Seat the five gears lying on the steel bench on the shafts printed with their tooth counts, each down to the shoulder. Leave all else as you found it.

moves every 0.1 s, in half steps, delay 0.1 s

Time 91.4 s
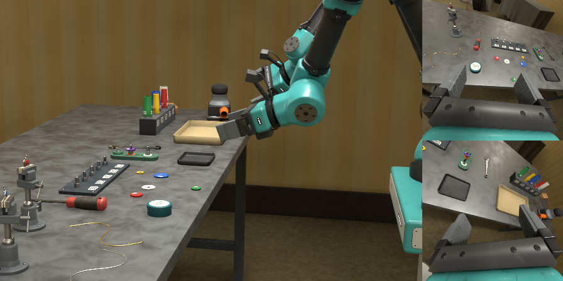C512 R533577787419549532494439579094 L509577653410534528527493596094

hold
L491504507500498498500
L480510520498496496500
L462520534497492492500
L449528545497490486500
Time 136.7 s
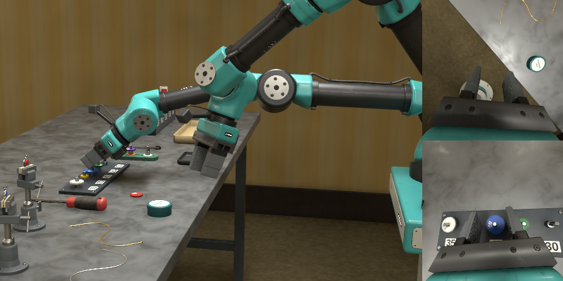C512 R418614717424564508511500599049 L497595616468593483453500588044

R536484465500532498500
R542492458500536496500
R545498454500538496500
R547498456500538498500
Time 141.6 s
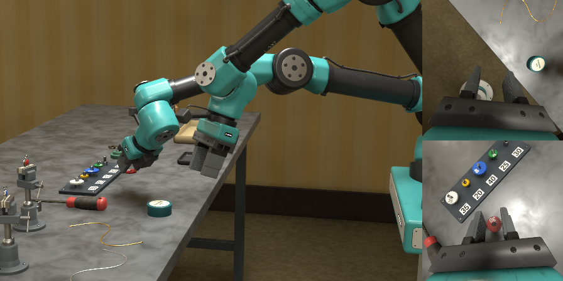C512 R445612700450569552572500570031 L497594616468593483453500588044

R460500582500462500500
R460500582500462500500
R457498586498462502500
R457500584498462502500
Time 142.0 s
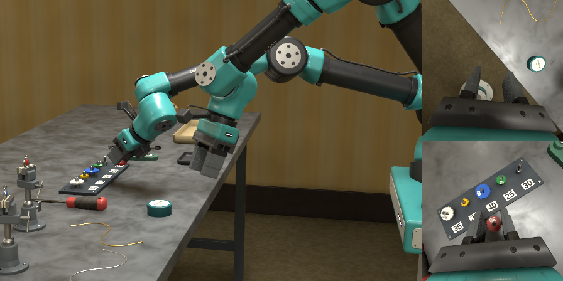C512 R434612720436570533546500589031 L497595616468593483453500588044

R459500584500462500500
R460502578500462500500
R462502575500464502500
R467502565500470502500
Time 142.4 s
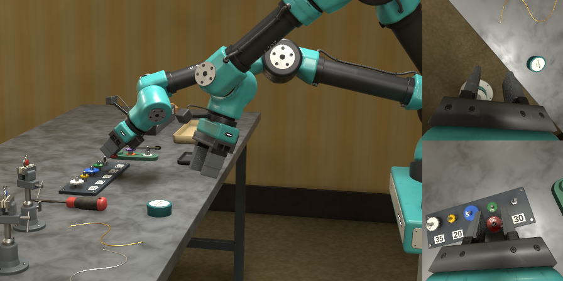C512 R427612735431570517523500597031 L497594616468593483453500588044

R472504558498476502500
R480508540498482502500
R488510523500488502500
R495504508500494500500
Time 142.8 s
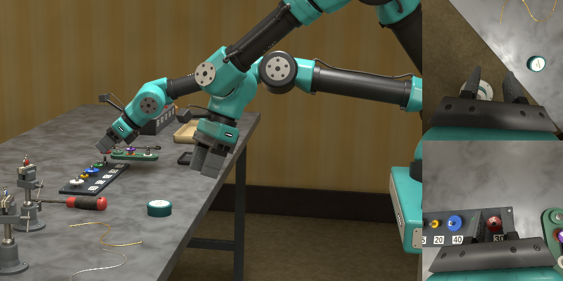C512 R421613746428569504506500600031 L497594616468593483453500588044

R500504504
hold
hold
hold
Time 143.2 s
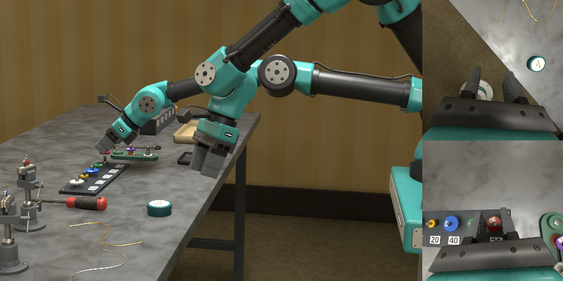C512 R421613747428570503505500600031 L497594616468593483453500588044

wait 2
R500504500
R500508500
R500510500
R500508500
R500506500
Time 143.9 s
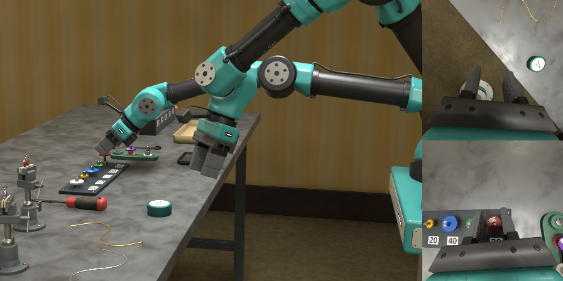C512 R421615747428570503505500600031 L497595616468593483453500588044

R500506500
R500510500
R500512498
hold
